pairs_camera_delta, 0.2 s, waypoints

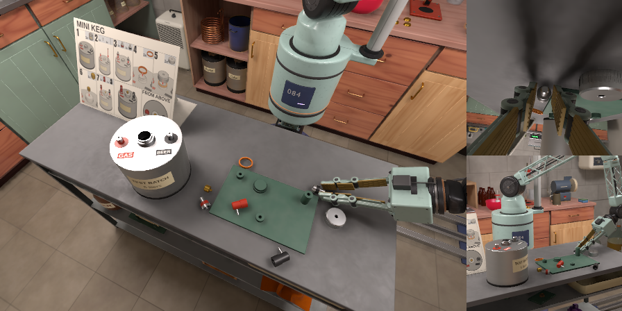R 296 110 712, -77 6 64, -38 76 -53, 27. Camera 671, 1 -57 -82

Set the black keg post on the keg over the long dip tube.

position x=+1 y=-1 z=+0 grip=-20
